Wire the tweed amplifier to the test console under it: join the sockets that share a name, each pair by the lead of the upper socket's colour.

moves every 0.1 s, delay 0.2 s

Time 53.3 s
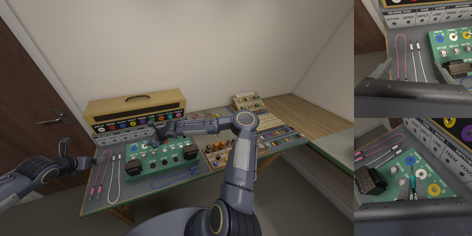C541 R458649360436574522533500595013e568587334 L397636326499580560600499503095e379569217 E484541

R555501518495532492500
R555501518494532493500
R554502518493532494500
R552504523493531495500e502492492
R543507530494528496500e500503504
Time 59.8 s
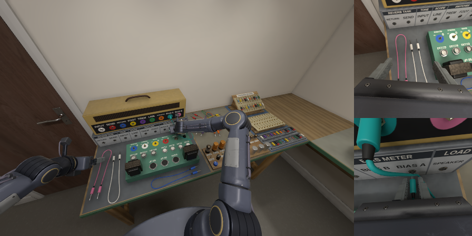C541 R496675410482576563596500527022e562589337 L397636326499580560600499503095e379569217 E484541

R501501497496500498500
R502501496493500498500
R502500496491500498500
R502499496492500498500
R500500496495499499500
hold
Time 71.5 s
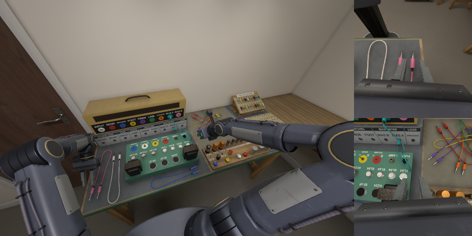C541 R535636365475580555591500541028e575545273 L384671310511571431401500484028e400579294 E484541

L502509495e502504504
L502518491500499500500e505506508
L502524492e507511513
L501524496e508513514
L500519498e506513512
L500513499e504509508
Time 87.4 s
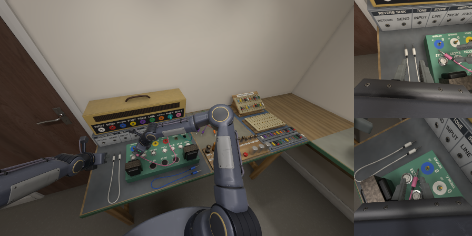C541 R438657351443582509516500599031e543581336 L402646335497579561600500505027e406546243 E484541

L490497490499501500500
L495498495
hold
hold
hold
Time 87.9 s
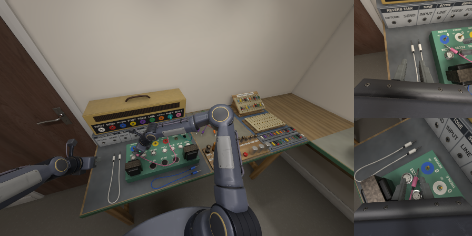C541 R438657351443582509516500599031e543581336 L395644330499580560600500503027e404546235 E484541

hold
hold
R502499500 L501500499
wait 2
L501499499
R500500499
R500500499500500500485
R499501500500502498500 L501499499
R498502502499505494500
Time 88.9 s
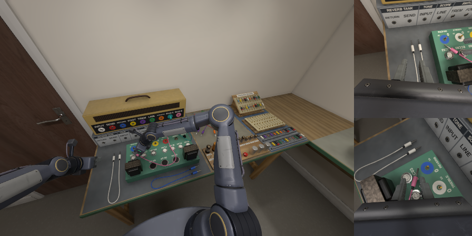C541 R438657351443582509516500599031e543581336 L396644330499580560600500503027e404546236 E484541

R495503503498507491500
R494505504497509488500
R493505504497510486500
R493505504496511486500
R493505504496511486500
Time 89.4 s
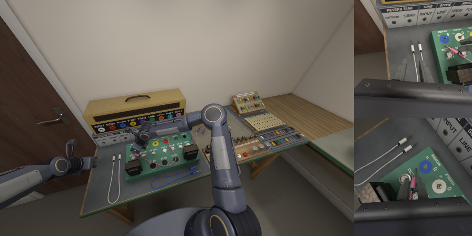C541 R436659353456589511526501597016e534579335 L396644330499580560600500503027e404546236 E484541

R493505503495510487500
R493505502495510488500
R494506502495510489500
R496513501496507492500
R499519500498504495500e486518502
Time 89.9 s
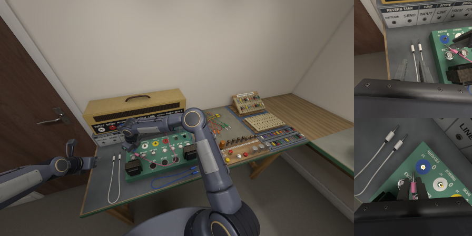C541 R431662355482598509545501589016e516582333 L396644330499580560600500503027e404546236 E484541

R501518500e494514504
R501513500e497509503
R501506500e499503501
hold
hold
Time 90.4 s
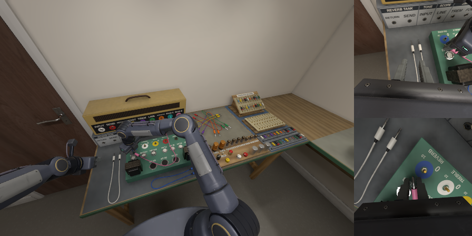C541 R430670356491599506551500586016e508589333 L396644330499580560600500503027e404546236 E484541

R501501499500500500484
hold
hold
hold
hold
hold
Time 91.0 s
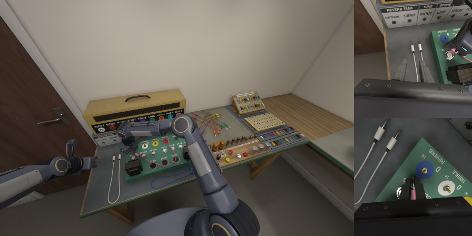C541 R430671356491599505551500586006e508589333 L396644330499580560600500503027e404546236 E484541

R500501500
R494501503
R488500507
R486500507
R487500506500500501517
R493500503
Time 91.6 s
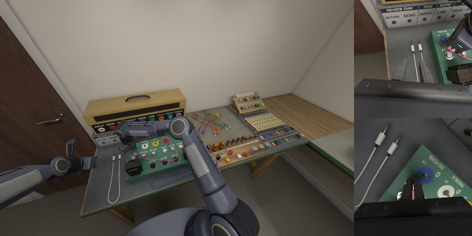C541 R426671358491599505551500586005e505591332 L396644330499580560600500503027e404546236 E484541

R498500501
hold
hold
hold
R502498500
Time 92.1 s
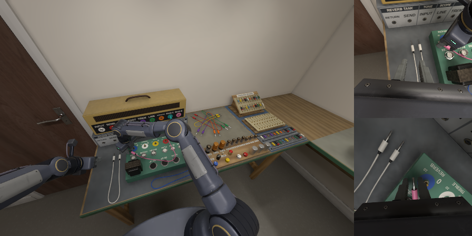C541 R423671359491599505551500586022e501594332 L396644330499580560600500503027e404546236 E484541

R503490499
R504481498501500502500
R511480493504499506500
R518485490506500509500
R518490491505500509500
R511494493503500506500
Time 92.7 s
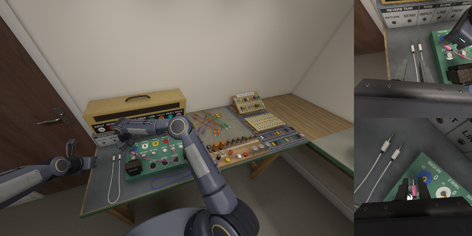C541 R425665358487599508551500586022e507588332 L396644330499580560600499503027e405546236 E484541

R506497496501500503500
hold
hold
hold
R499505501500499499500
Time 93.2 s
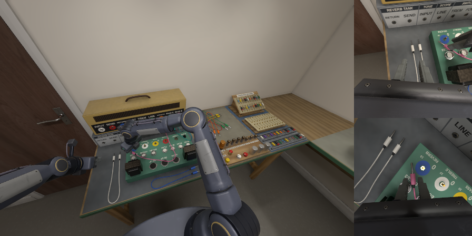C541 R431662355477597513551500586022e517580332 L396644330499580560600500503027e404546236 E484541

R498512502499499499500
R499515502499500499500
R501516501
R501512499e499509504
R501508498
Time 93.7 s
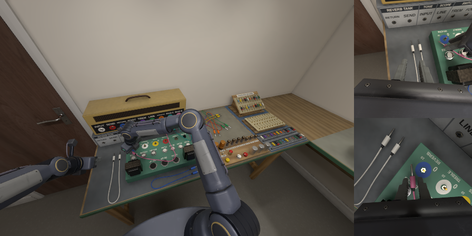C541 R430667356479597512551500586022e514583333 L396644330499580560600500503027e404546236 E484541

R501504499
hold
hold
R501502499500500500478
hold
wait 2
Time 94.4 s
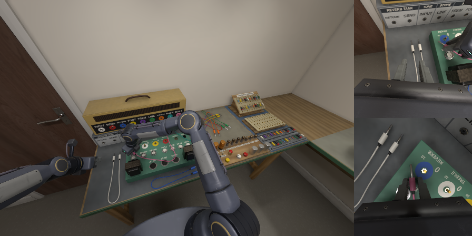C541 R430670356479597512551500586022e514586334 L396644330499580560600500503027e404546236 E484541

hold
hold
hold
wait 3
R501490500
R502476500
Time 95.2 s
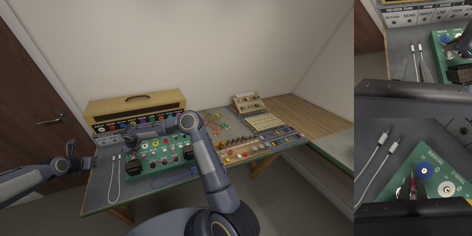C541 R430670356479597512551500586013e514585334 L396644330499580560600500503027e404546236 E484541

R508462503500503500500
R516455507500506500500
R523452512500509501500
R529455515500511501500e526479494
R535460519500513500500e528482494
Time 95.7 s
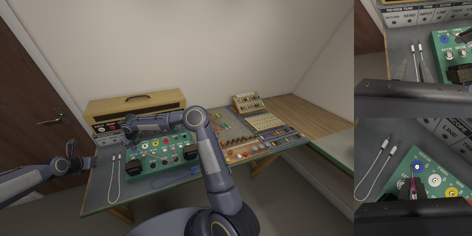C541 R434653358479597514556500583013e518578331 L396644330499580560600500503027e404546236 E484541

R540467522500514500500
R543478524500515500500
R548486526501516500500
R550494526501516500500
R550498527500516500500e528496497
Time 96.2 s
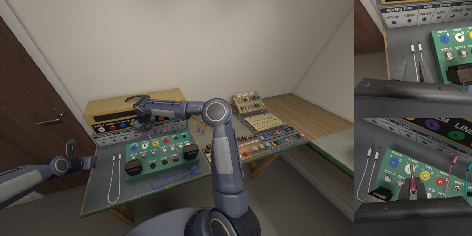C541 R455636370483597519575501566013e534567327 L396644330499580560600500503027e404546236 E484541

R549500527500516500500
R551500528501516500500
R549501526501514500500
R549504526501513500500
R549511526500510500500
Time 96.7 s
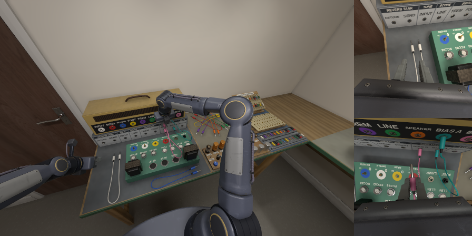C541 R482635384489596524592500540013e548564323 L396644330499580560600500503027e404546236 E484541

R546516525500506500500e520510505
R540519526500503500500e517515509
R531519526
R515512522
R502504518
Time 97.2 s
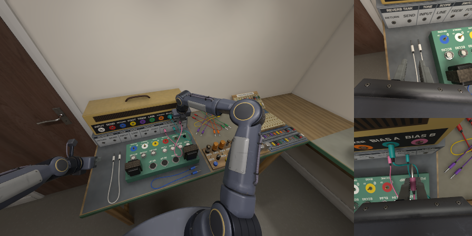C541 R506643398492596525596501528013e559567324 L395644330499580560600500503027e404546236 E484541

R498499509
R499499502
R500498499501500500500
hold
hold
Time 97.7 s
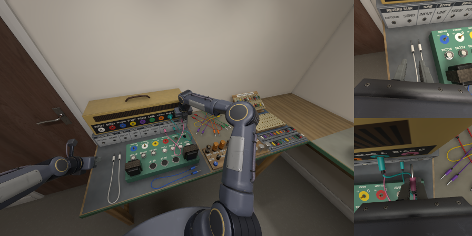C541 R508646405492596525596500528013e558572328 L396644330499580560600500503027e404546235 E484541

R499498502499500500500
R497498506498500500500
R496498508
R497499508
R498499508
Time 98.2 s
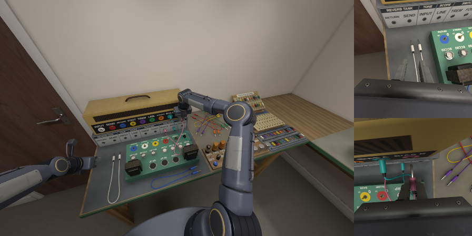C541 R507645407492597524596501528013e557573329 L396644330499580560600500503027e404546235 E484541

R498499507
R498499507
R498499507501500500500
R498498507507500502500
R499497503512500503500
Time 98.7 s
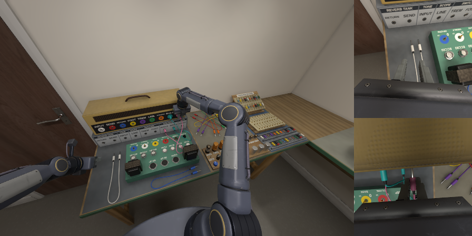C541 R506645411493597523596501527013e553576332 L396644330499580560600500503027e404546236 E484541

R500495499513500504500
R500493499513500504500
R499493501509500503500
R498494503
R497495509
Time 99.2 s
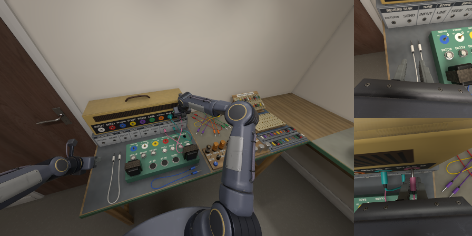C541 R506646413489591541596500527013e557572328 L396644330499580560600500503027e404546235 E484541

R495496513
R495497516
R494497520
R495496517
hold
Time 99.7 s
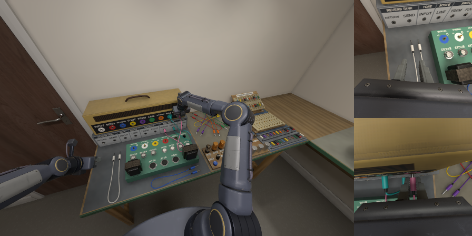C541 R504645417488591541596500527013e555574331 L395644331498580560600500503027e404546236 E484541

hold
R499496504e504502501
R499496501503500501515e506499498
R499496500
hold
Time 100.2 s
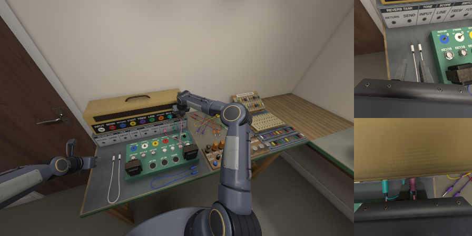C541 R504645418489591541596500527013e555576332 L395644330499580560600500503027e404546236 E484541

hold
hold
R500499501
hold
hold
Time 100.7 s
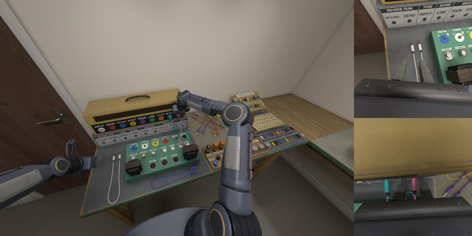C541 R504644418488590542596500527028e556575331 L395644330499580560600500503027e404546236 E484541

hold
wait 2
Le493504496
Le489507494
Le488507494
Le488507494
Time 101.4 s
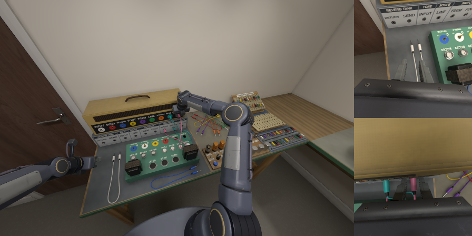C541 R504644418488590542596500527028e556575331 L395644330499580560600500503027e402547235 E484541

Le487508494
Le486510493
Le484512492
Le482514492
Le479517491
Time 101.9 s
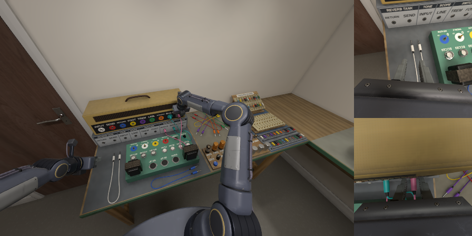C541 R504644418488590542596500527028e556575331 L395644330499580560600500503027e396551232 E484541

L501500499e476521490
Le473527489
Le470532490
Le478526493
L500499500
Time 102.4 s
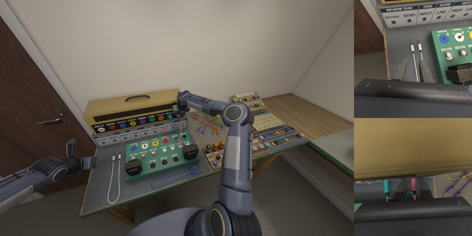C541 R504644418488590542596500527028e556575331 L396644330499580560600500503027e384562226 E484541

hold
hold
hold
R502490496 L503506506499498500500
R505479488 L506514514498496500500
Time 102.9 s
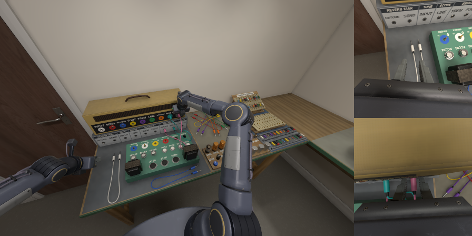C541 R504644418488590542596500527028e556575331 L395644330499580560600500503027e378568225 E484541

R511477475500499501500 L509521523497494500500e489509542
R517480463501499501500 L511527528496492499500e485519552
R522488456502498501500 L512530531496491499500e487525557
R526495451503497501500 L512532532495490500500e491529559
R528499452504496501500 L511530529495491500500e496529553
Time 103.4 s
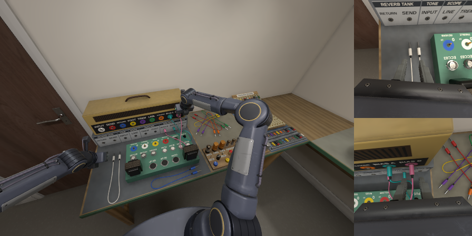C541 R509635406486589544596500529028e562566321 L400655342493583555599499514027e375572241 E484541

R530500453505496502500 L510528526496493499500e499527544
R531500453505496502500 L506522516498495499500e499521528
R530499454504496502500 L503516505
R529499457504496502500 L501508500
R527500461504496502500 L500502499
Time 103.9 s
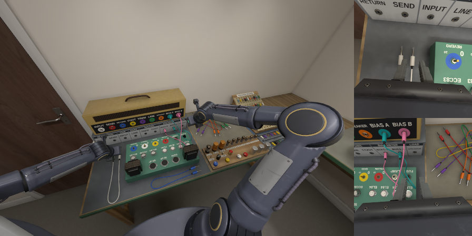C541 R524634380481584551594500535028e574551294 L404670354487587548596499526027e372586266 E484541

R521503471503497501500 L500500499
R512505483502498501500
R506504491
hold
R501500499
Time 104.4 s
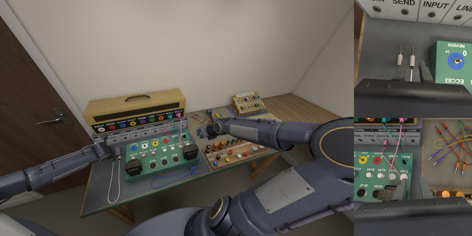C541 R535635365476580555592500540028e571543273 L404671355487587548596499526027e372587267 E484541

hold
L500500500
L499507502
L499515504500499500500
L499520504
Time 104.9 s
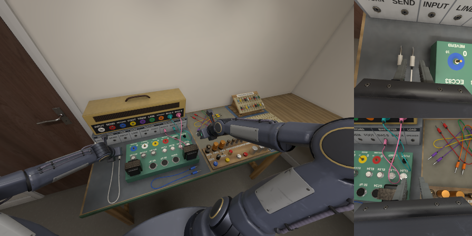C541 R535636365475580555592500540028e570543272 L404672355487587548596499526027e372587267 E484541

L500522502
L501518500
L501512499
L500506499
hold
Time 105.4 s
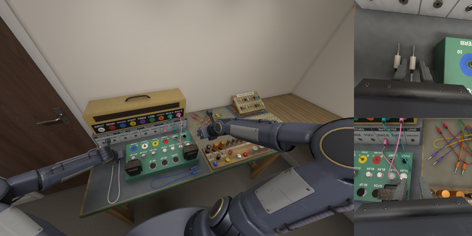C541 R535636365475580555592500540028e571543272 L404682357487587548596499527027e371594272 E484541

hold
L499500499500499500472
R500499499
L500500499500500500500
hold
hold
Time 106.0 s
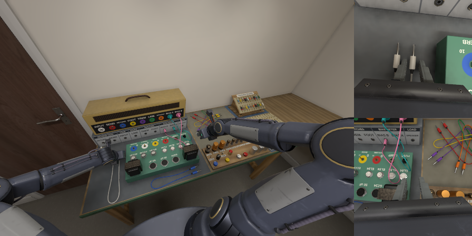C541 R535636365475580555592500540028e570543272 L404683357487587548596499528027e371595272 E484541

hold
L501499499
L501491498
L501481496
L501469494e502481488
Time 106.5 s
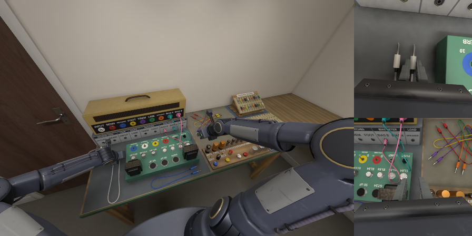C541 R535636365475580555592500540028e571543272 L404683356487587548596499527012e371595272 E484541

L502462494e504478487
L503461504499500500500e507480495
L503466516497500499500
L505478530494500498500
L506490540492500498500
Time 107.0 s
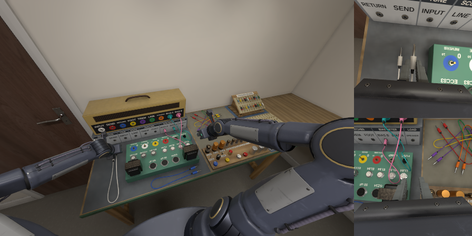C541 R535636365476580555592500540028e571543273 L405665357487587547596500528012e373585268 E484541

L507501541492500498500e514522541
L506507536493501498500e514525538
L505516522496501499500
L504522508498500499500
L503521499
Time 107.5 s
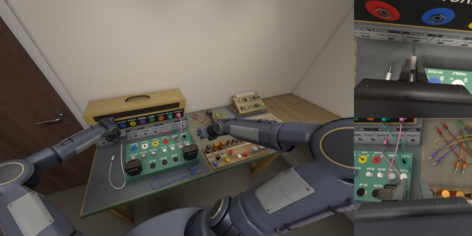C541 R535636364476580555592500540028e571543272 L408664376491594534596499527012e381592285 E484541

L501516497
L500509497
hold
hold
hold
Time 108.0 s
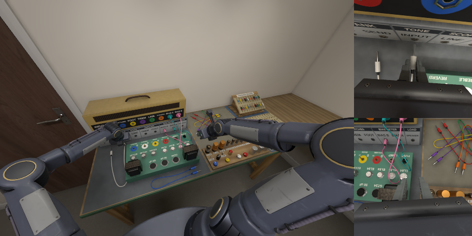C541 R535636364476580555592500540028e571543272 L409673377491594533596499527012e382597289 E484541

L500499500
L500499502
L499499504
L498500506
L498501507
L498501507501500501500
L498501505504500502500
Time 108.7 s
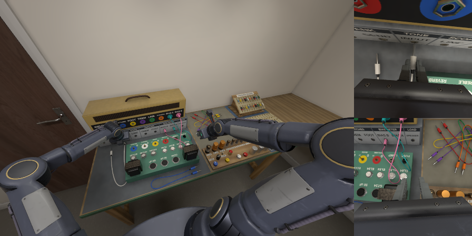C541 R535636364475580555592500540028e571543272 L409673379491594533596499527012e382598290 E484541

L499502504508500502500e496502496
L499503503510500503500e494503494
L499502503510500503500
L499501504507500502500
L499500506504500501500
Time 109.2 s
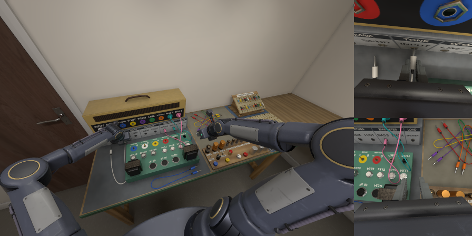C541 R535636364475580555592500540028e570543272 L408675382488590542596500527012e382599290 E484541

L499499507
L498499507
L499499505
hold
hold
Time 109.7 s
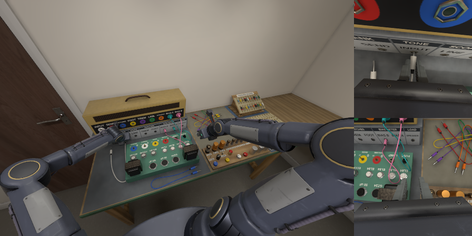C541 R535636365475580555592500540028e570543272 L407675384487587548596500527012e382599290 E484541

L498499507
L497499511
L496499513
L497499513
L497499512
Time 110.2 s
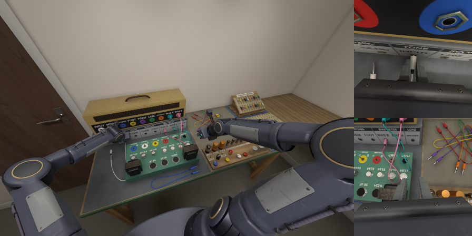C541 R535636365475580555592500540028e571543273 L406675387487587548596500527012e382600291 E484541

hold
hold
hold
L499499505
L500499501503500500516
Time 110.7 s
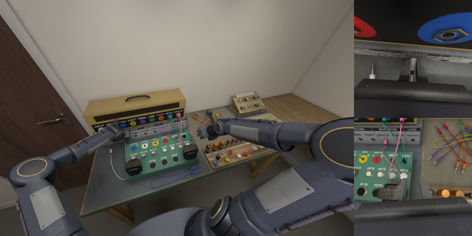C541 R535636365475580555592500540028e570543273 L406675388487588546596500527012e383601293 E484541

L501499500
hold
hold
hold
hold
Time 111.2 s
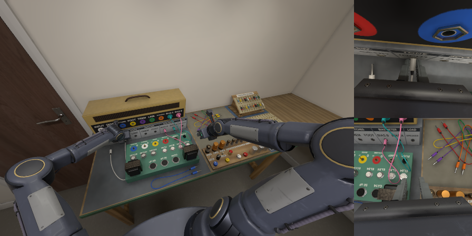C541 R535636365475580555592500540028e571543272 L406675388487587548596500527022e383600291 E484541

L500497498
L501489494
L502481488
L494478479501499501500e491483481
L484481472502498501500e486482472
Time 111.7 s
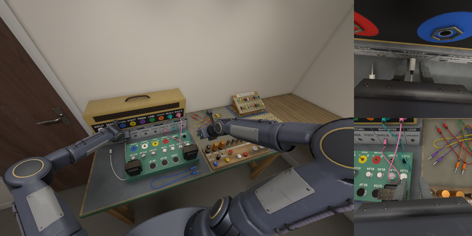C541 R535636364476580555592500540028e570543272 L406673387487587548596499527028e383599290 E484541

L472490469503497501500e483486467
L464498468504496501500e482490464
L462503469504495501500e484492465
L467504473503496501500e488494471
L480508483502498501500
